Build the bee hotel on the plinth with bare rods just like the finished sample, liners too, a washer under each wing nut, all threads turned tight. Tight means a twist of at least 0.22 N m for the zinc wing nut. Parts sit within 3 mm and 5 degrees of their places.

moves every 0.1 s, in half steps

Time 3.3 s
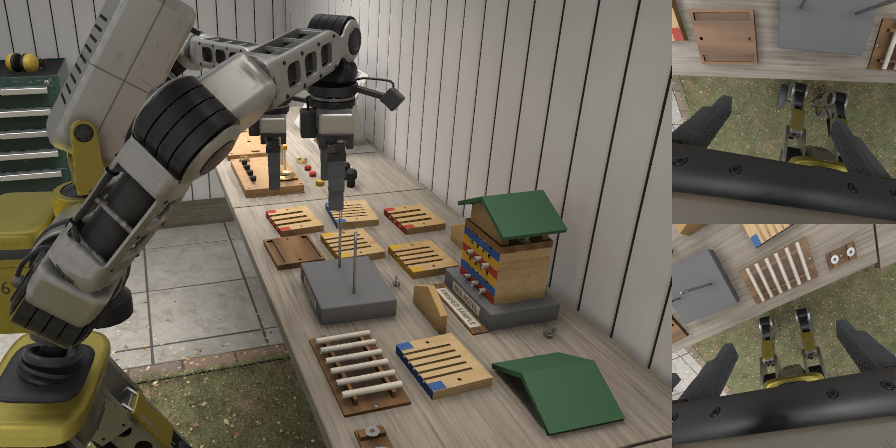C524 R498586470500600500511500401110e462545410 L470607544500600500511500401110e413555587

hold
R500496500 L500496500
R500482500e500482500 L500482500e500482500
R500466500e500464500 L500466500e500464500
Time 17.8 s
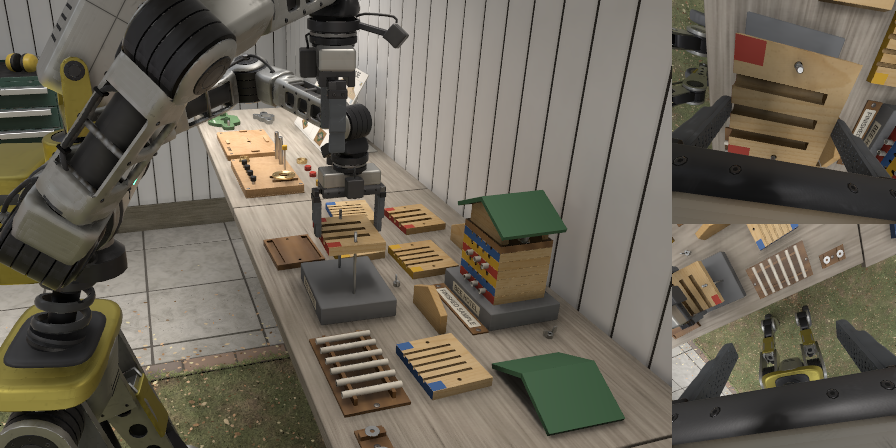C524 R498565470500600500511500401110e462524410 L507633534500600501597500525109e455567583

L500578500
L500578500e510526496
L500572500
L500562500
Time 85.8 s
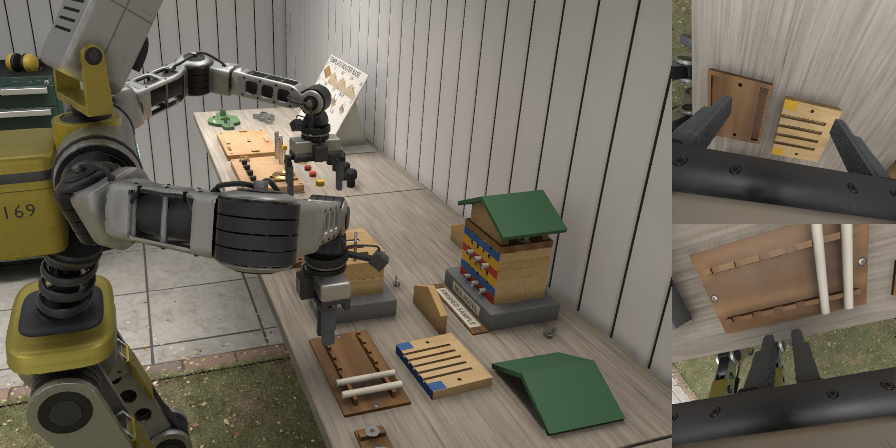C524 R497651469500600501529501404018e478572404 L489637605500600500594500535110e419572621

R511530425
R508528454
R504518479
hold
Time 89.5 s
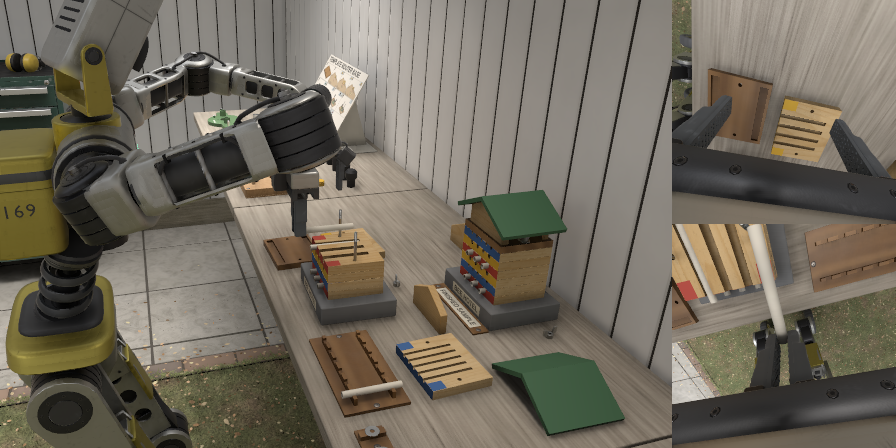C524 R483621513500600500527500404010e489554442 L489637605500600500594500535110e419572621

R472536586e508512592
R482558558e508524568
R495570531
R521560517502502500500
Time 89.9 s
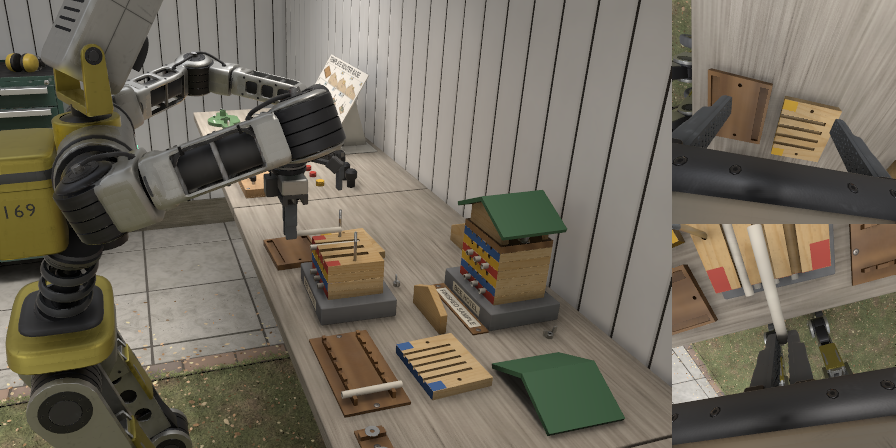C524 R479632527500600500526500403010e491558458 L489637605500600500594500535110e419572621

R543542515
R551528513500500500500
R544522511
R527512505
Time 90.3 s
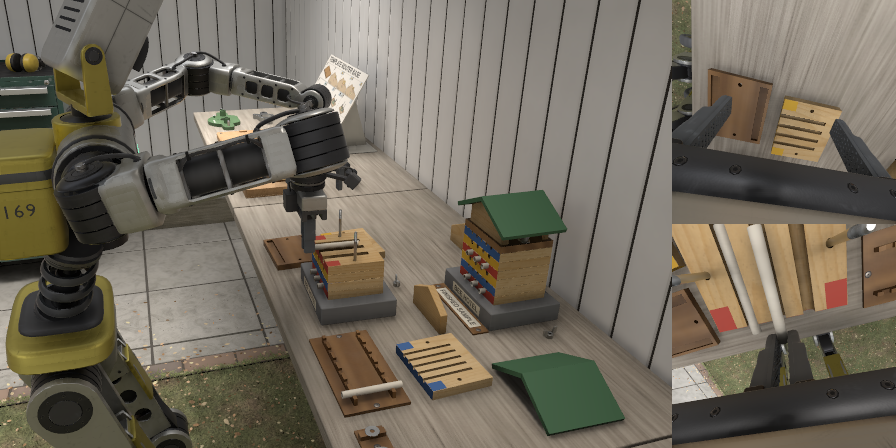C524 R489639530500600500526500403010e492564460 L489637605500600500594500535110e419572621

hold
hold
hold
hold
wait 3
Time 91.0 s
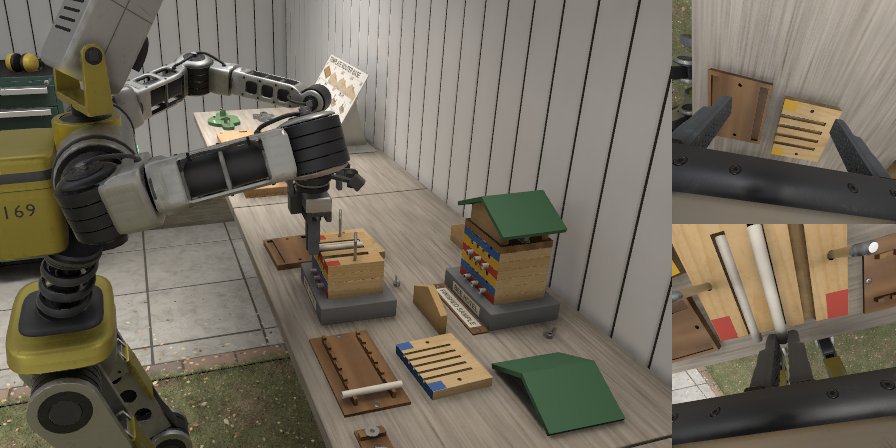C524 R490639530500600500526500403010e492564460 L489637605500600500594500535110e419572621

R502508500
R504514497500500500508
R502512498
hold
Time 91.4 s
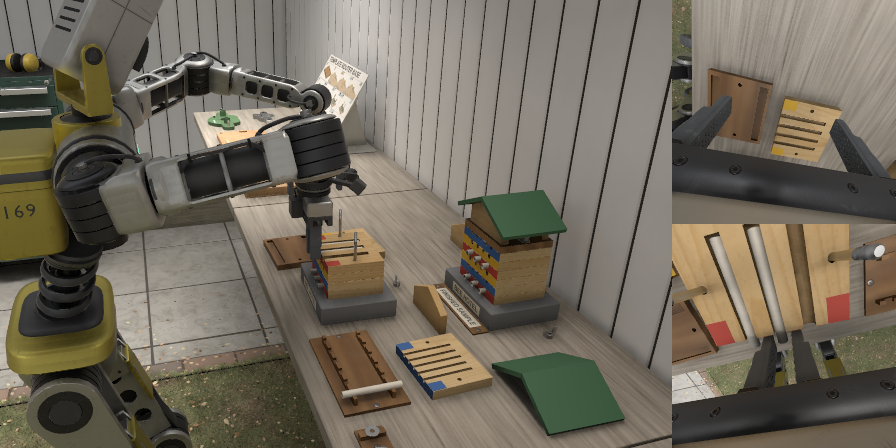C524 R490641529500600500526500403018e493565460 L489637605500600500594500535110e419572621

hold
R498498500
R496482501
R495466497
R497468484
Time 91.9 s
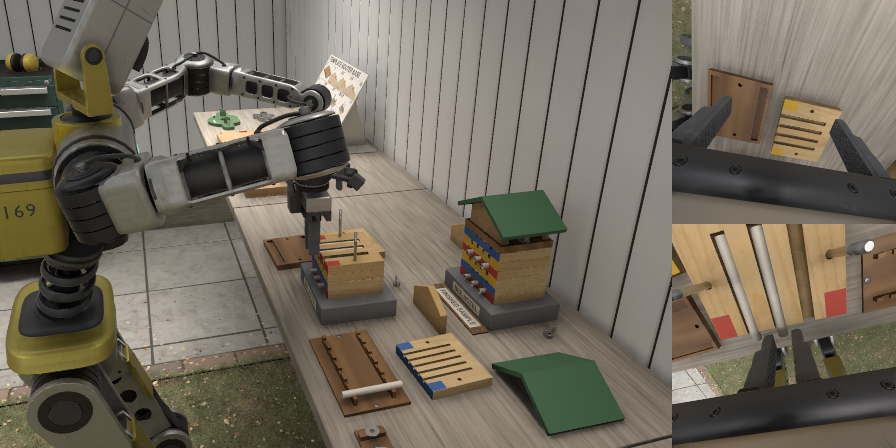C524 R489638529500600500526500403018e492564459 L489637605500600500594500535110e419572621

R502482467
R510500439500498500500e502494441
R515516412e500498417
R516524394e495504399
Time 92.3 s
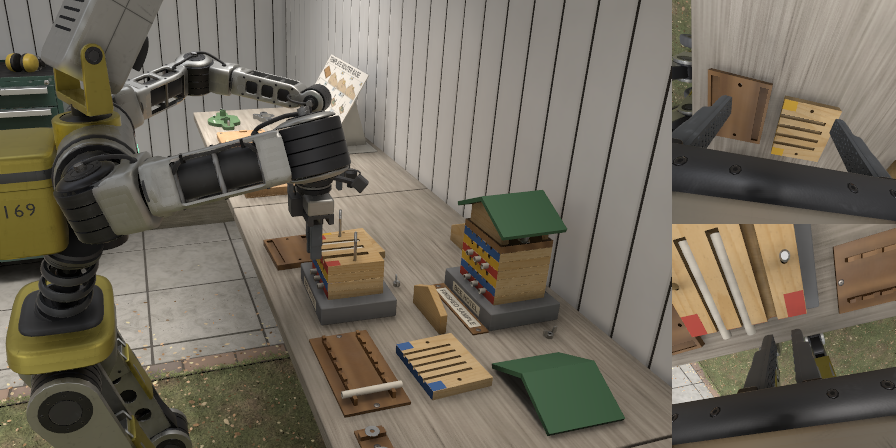C524 R491637517501600501527500404018e492562447 L489637605500600500594500535110e419572621

R517528387e488510395
R519528385500498500500
R519530385
R518530383498498500500
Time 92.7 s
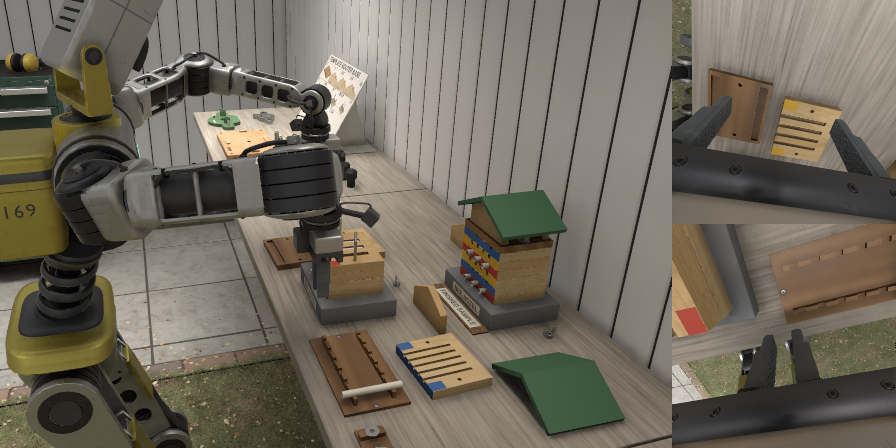C524 R495643493501600501527501404018e488566424 L489637605500600500594500535110e419572621

R518530383498498500500
R519528385e447526406
R517528387498498500500
R518530391e435540416
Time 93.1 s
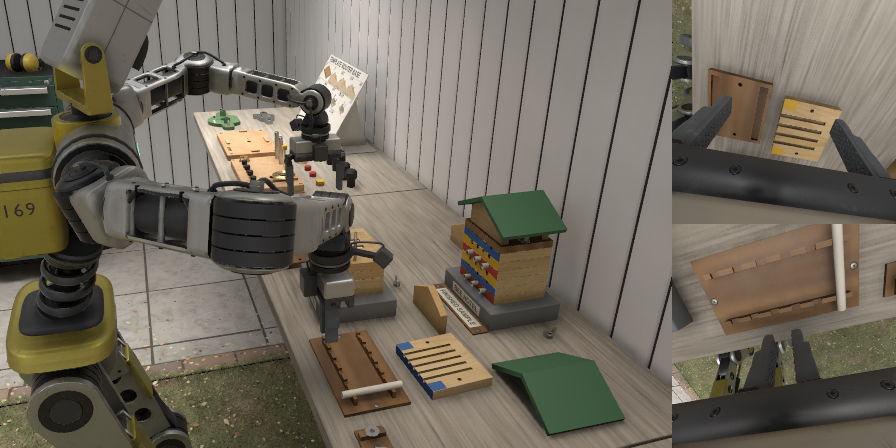C524 R499649468500600501529501404018e477572403 L489637605500600500594500535110e419572621

R515532398
R513532423
R508528454500498500500
R505518481
